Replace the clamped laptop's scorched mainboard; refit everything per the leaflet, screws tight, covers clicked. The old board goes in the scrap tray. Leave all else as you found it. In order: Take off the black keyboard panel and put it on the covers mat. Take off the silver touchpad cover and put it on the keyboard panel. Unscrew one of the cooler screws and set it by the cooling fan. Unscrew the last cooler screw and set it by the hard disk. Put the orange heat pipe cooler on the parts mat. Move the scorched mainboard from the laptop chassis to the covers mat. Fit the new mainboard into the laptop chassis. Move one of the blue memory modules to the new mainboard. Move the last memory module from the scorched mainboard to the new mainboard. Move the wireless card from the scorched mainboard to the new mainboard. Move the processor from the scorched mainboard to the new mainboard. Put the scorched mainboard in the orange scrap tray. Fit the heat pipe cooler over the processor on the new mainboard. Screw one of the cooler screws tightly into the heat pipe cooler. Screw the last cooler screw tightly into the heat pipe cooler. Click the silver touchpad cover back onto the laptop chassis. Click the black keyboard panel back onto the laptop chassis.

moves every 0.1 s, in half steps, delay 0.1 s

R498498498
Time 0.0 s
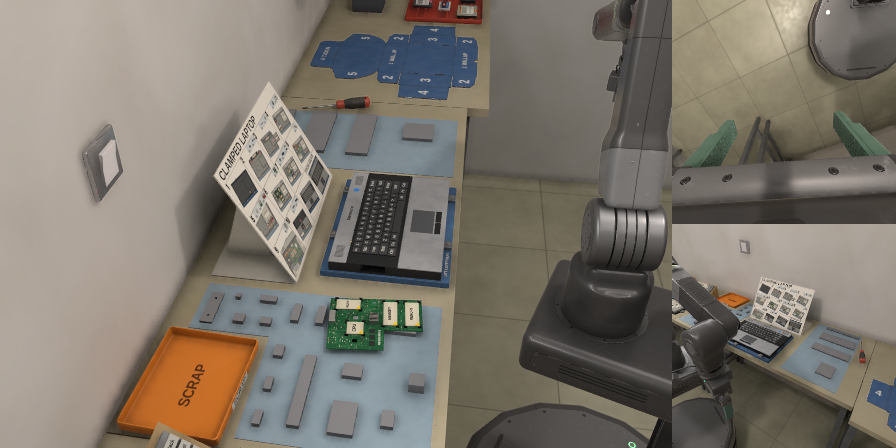C537 R655695598500600500452500412110e626583527

B502495500
B508484500
R500502502 B515469500
B519459501
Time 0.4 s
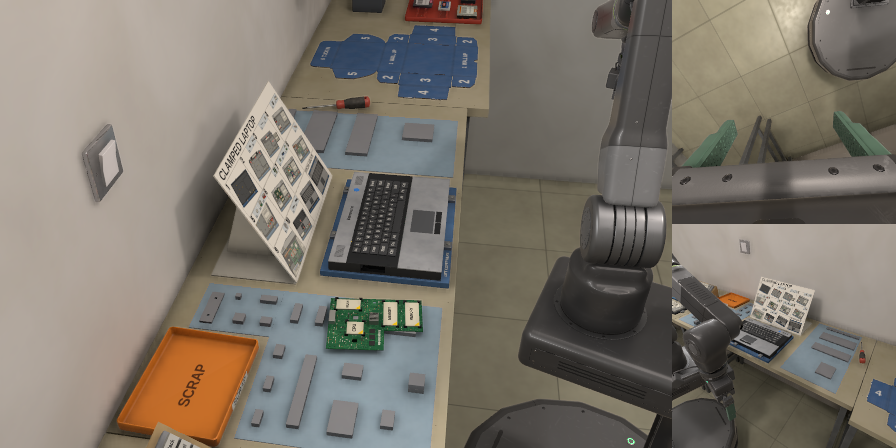C537 R655694602500600500452500412110e627583530

B520457501
B517464500
B512476500
hold
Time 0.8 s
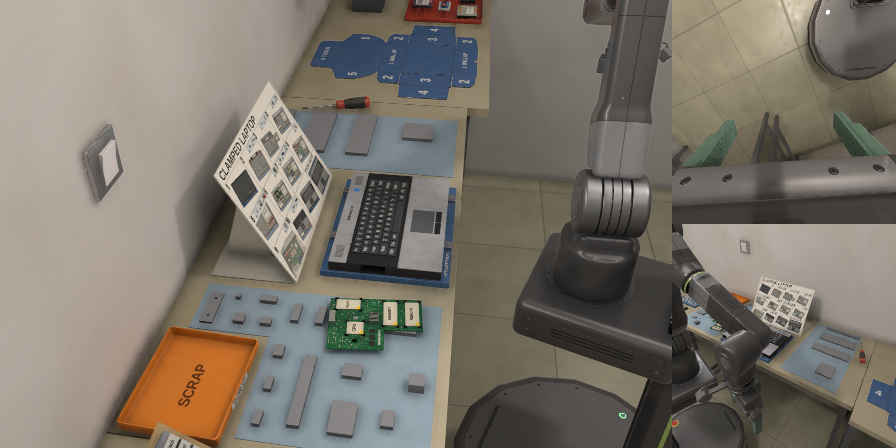C537 R656695622500600500452500412110e628583549

hold
hold
hold
hold
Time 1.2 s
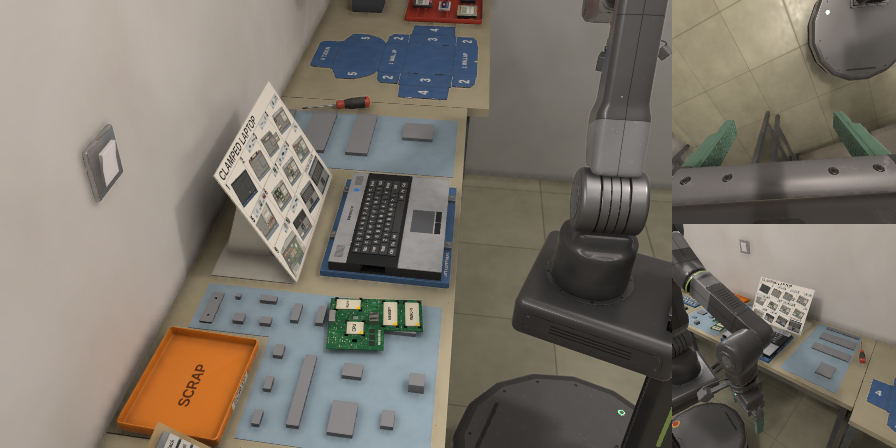C537 R656695622500600500452500412110e628583551

hold
hold
R484500492500500500490
R466502482500502500500
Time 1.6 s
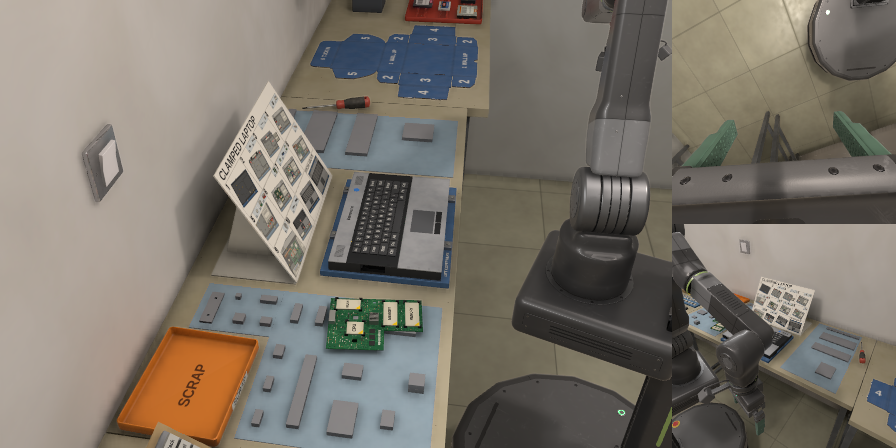C537 R656695622500600500452500412110e628583551

R442504470500504500500
R422506460500506500500
R408506454500506500500
R404506452500506500500
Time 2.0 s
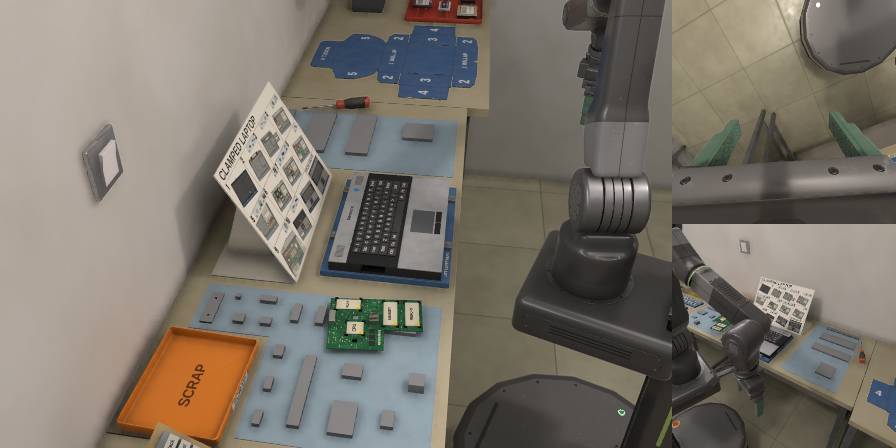C537 R639696614500600500449500414100e622580543

R402508452500506500500
R402508452500506500500
R402508452500506502500
R402508450500506502500
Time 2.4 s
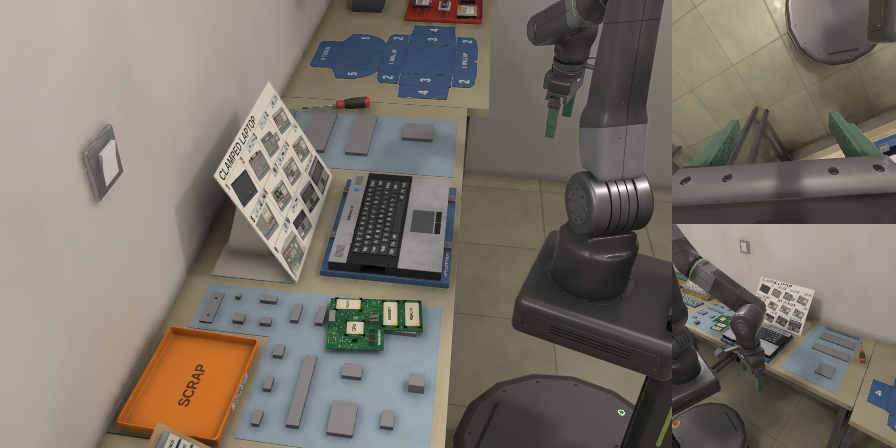C537 R621698605501600500446500416100e618579536

R402508450500506502500
R402506452500506502500
R402506452500506502500
R400508452500506500500
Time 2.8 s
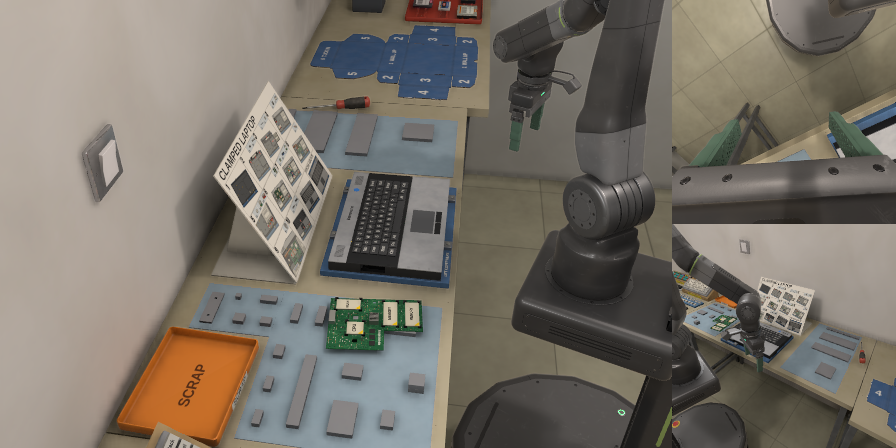C537 R600700595500600500442501419100e615578529

R400508452500506500500
R400508452498506502500
R402508452498506502500
R402508454500506502500
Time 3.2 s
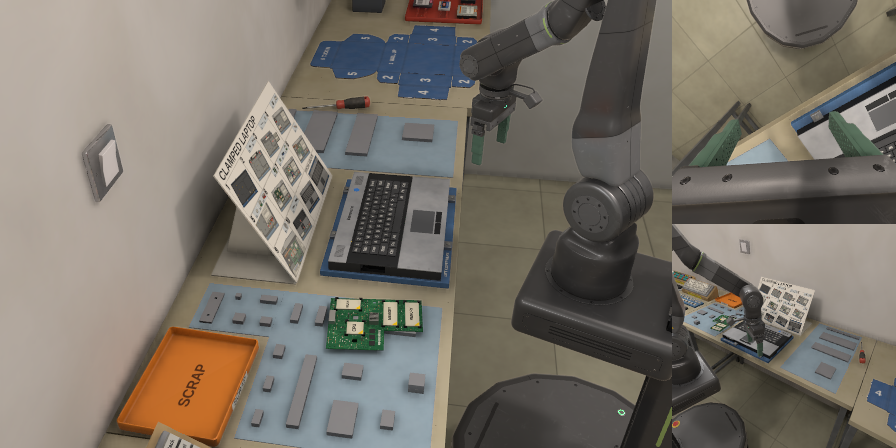C537 R579702584501600500438501422100e611578527

R400508454500506502500
R400508452500506502500
R400508452500506502500
R402506454498506502500
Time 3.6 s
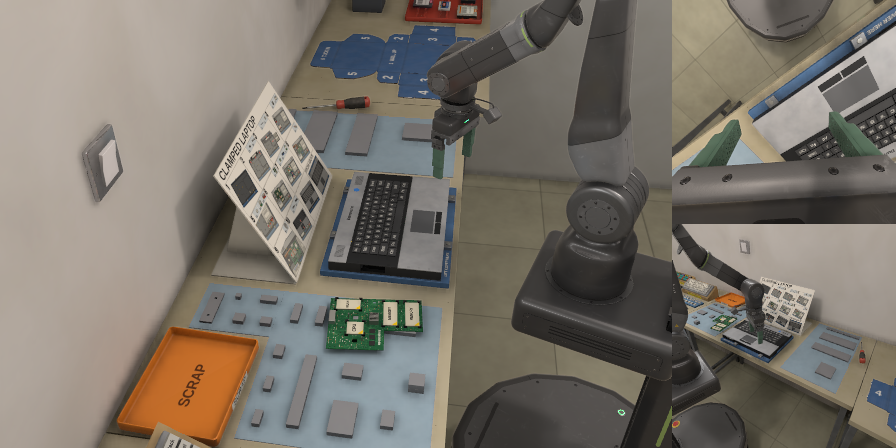C537 R558703574501600501434501425100e604579527

R406506456498506502500
R414508458500506502500
R434506468
R456502480498502500500
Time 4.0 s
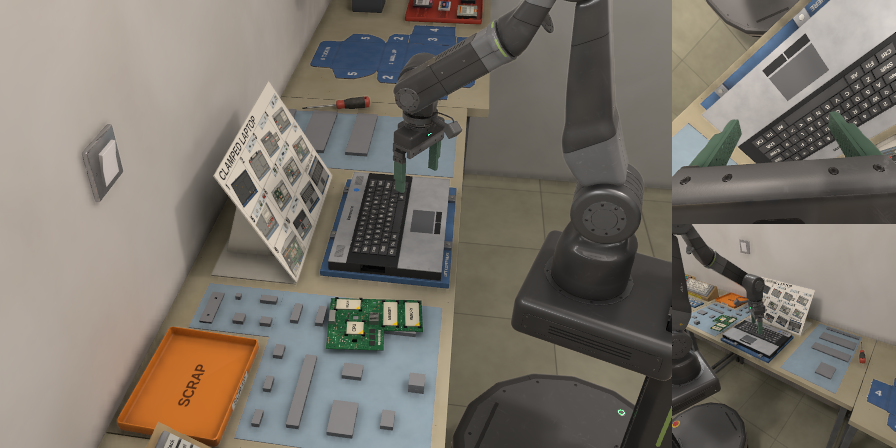C537 R539705564500600501431501427100e594581526

R478500492
hold
R502500500500500502500
R502498500
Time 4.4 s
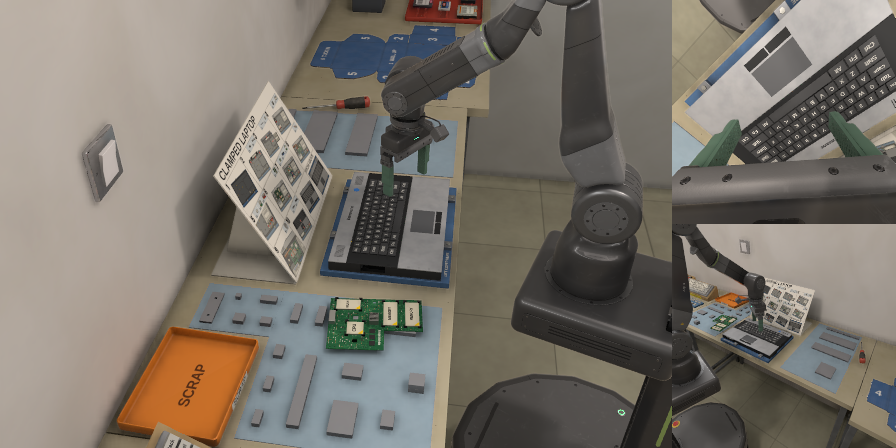C537 R534705562501600500431500428100e590582526

R500500500500502500495
R496504498500510500500
R492510496500520502500
R488514496500530502500
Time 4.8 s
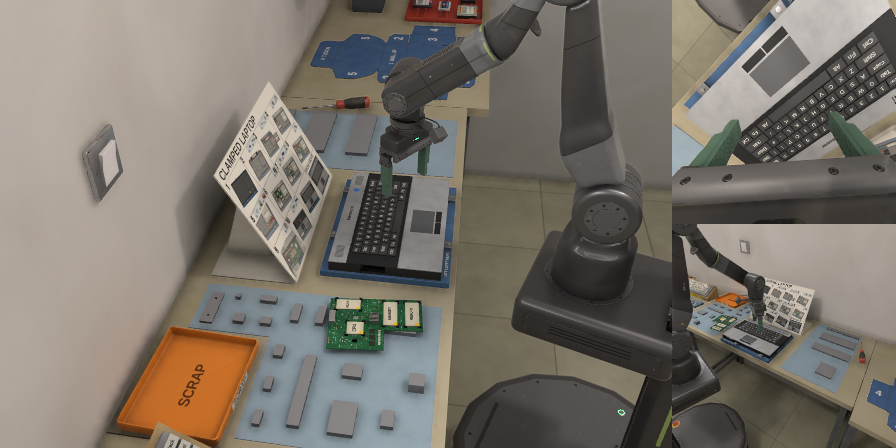C537 R534706562500600500427500432098e589582526

R488516496500534500500
R486516496500534500500
R486516496500534500500
R486516494500534500500
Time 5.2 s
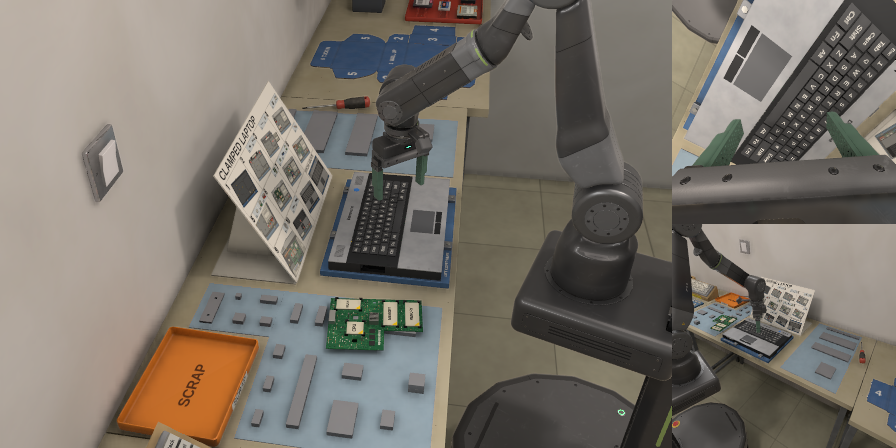C537 R531710561500600500412500452095e585584527

R486516494500534500500
R488516496500534500500
R488518496500534500500
R486518496500534500500
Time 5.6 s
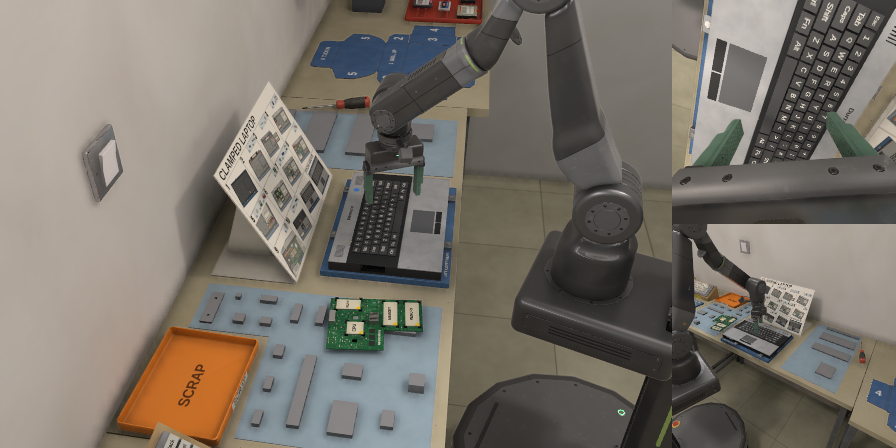C537 R527714560500600500402500479095e579586528

R486516496502534502500
R488516494502534502500
R488516494500534500500
R488514496500532500500
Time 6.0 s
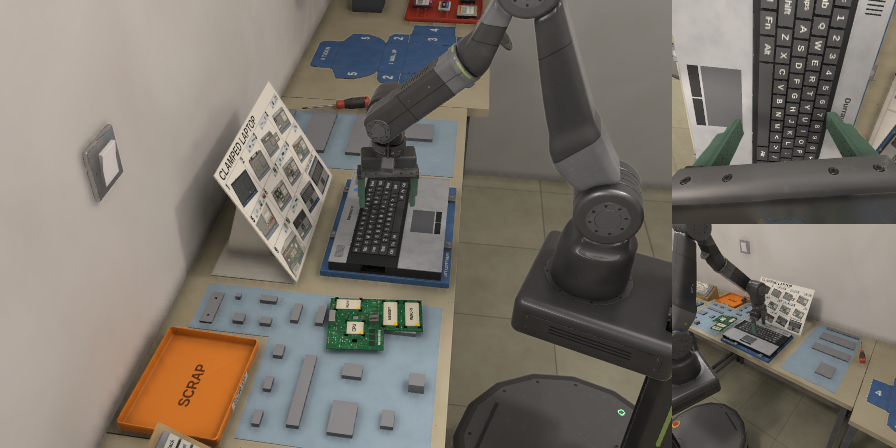C537 R524717559500600501400500502095e576588528

R490512498500526500500
R496506498500514500500
hold
hold
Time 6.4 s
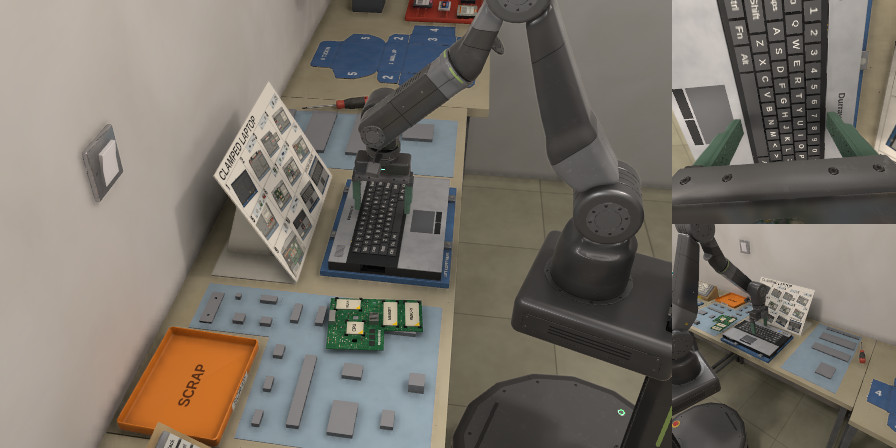C537 R522720559500600501402500517095e573590528

hold
R502498500
R504498500
R504496500
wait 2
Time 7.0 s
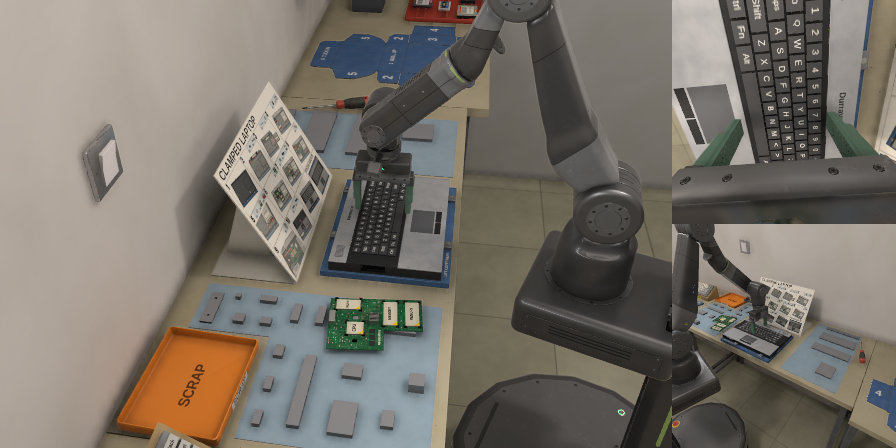C537 R523719559500600501401500517095e573589528

hold
R500510500
R498518500
R498520500
R500516500
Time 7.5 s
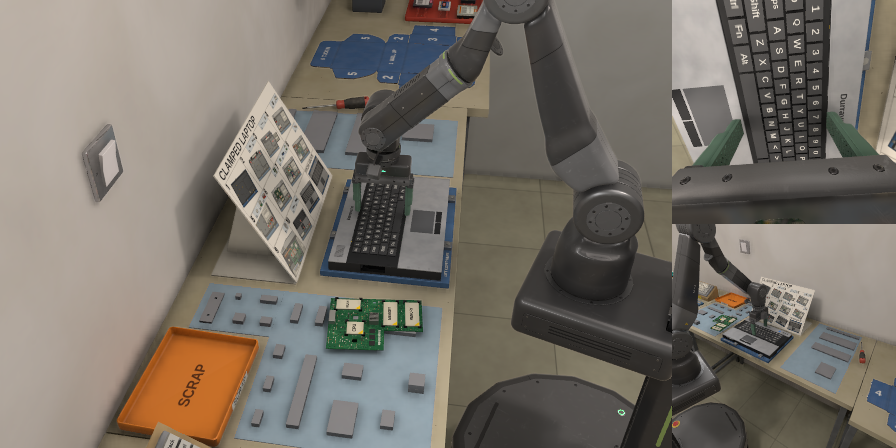C537 R522721559500600501401500517095e571590529

R502514500
R502512500
R502510498
hold
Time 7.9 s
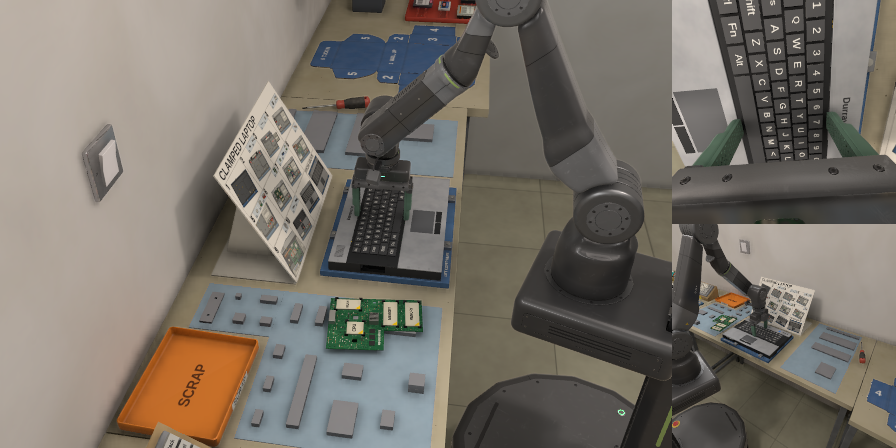C537 R522724559500600501401500517095e569591529

hold
R502504500
R502500500500500500460
R502498500500500500460
R502498500500500500460
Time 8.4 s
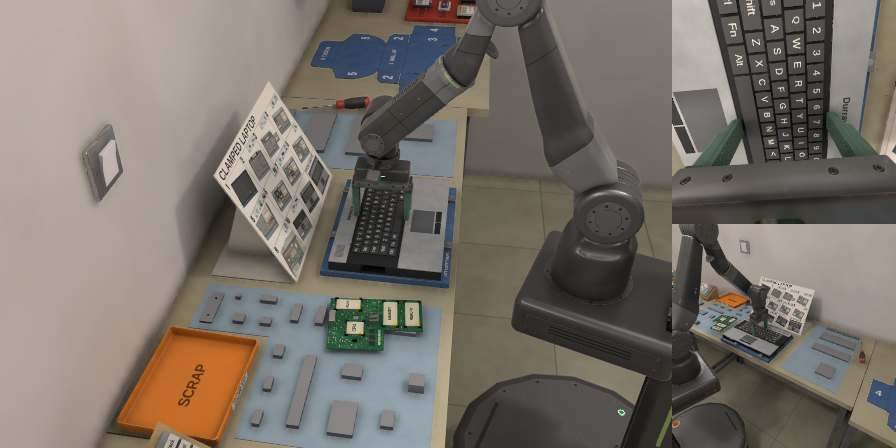C537 R522724559500600500401500517095e569591529

R502498500500500500460
R502498500500500500490
R502498500500500500490
R502498500500500500490
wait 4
R502484500
R502470502
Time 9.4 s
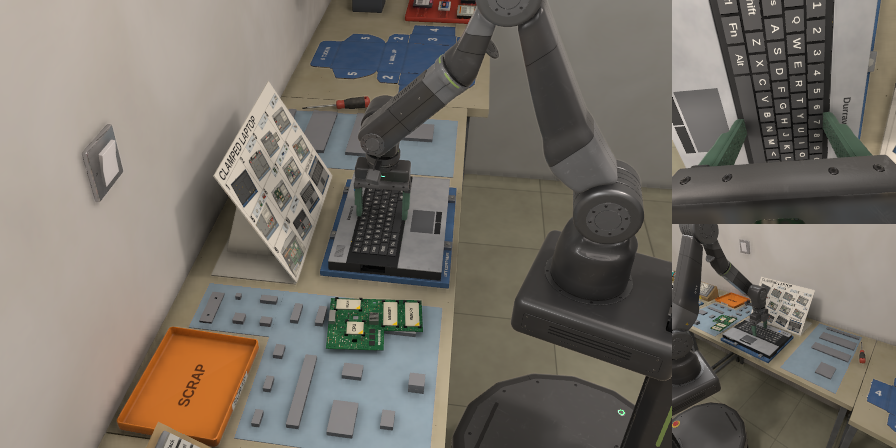C537 R522724559500600500401500517087e569591529

R506460522500492500500
R510470548500480500500
R514488576500468500500
R516494596500460500500
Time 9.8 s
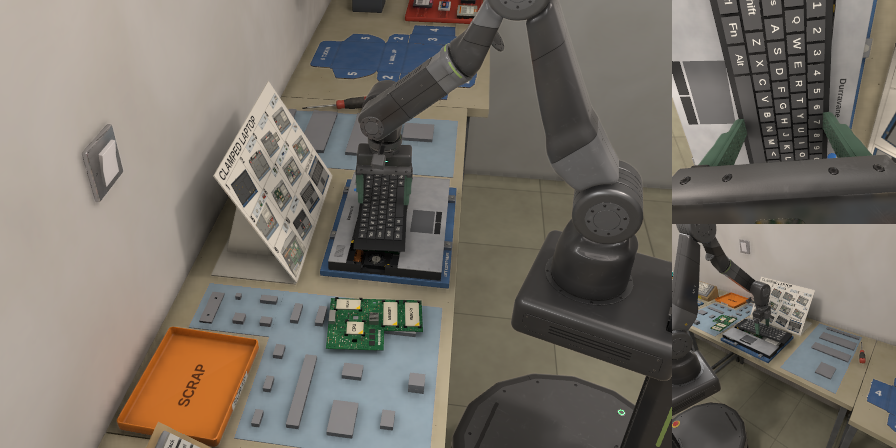C537 R523718566500600500400500507087e573589531

R518498606500456500500
R520498608500456500500
R520498606502456500500
R520498606502454500500
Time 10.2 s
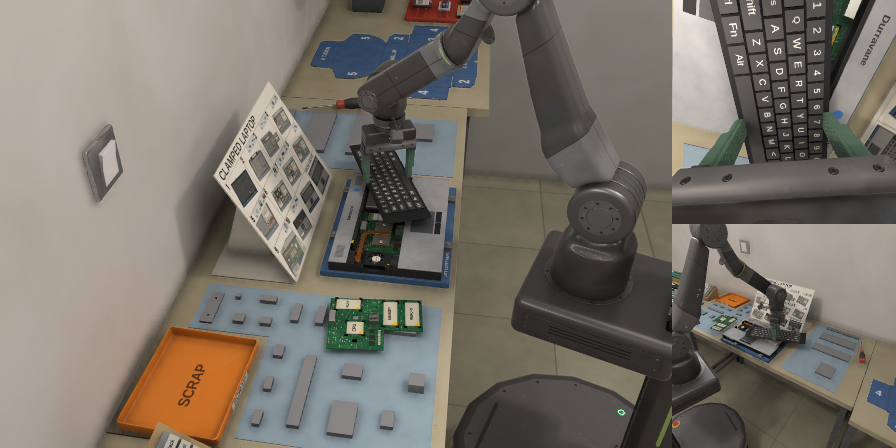C537 R527718589500600499403500474087e573592542

R520498606500454500500
R518498608500454500500
R518498608502454500500
R520498606502456500500
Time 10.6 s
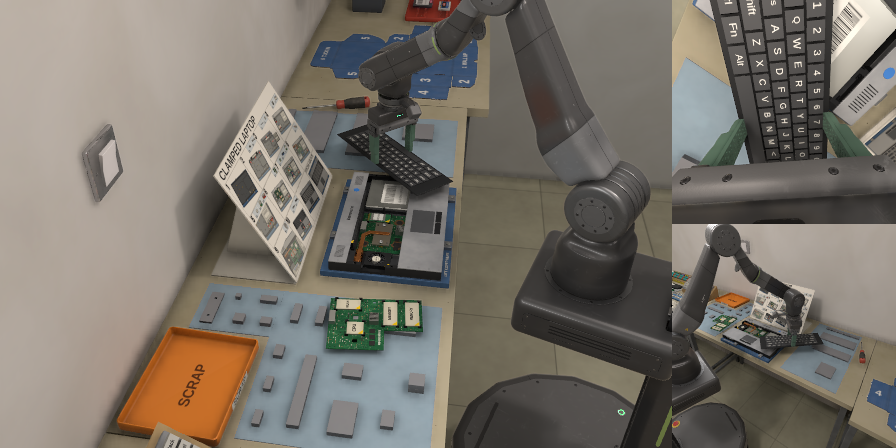C537 R531718613500600499418499443087e572597555

R520498606502456500500
R518498608502454500500
R518498606500454500500
R518498606500456500500
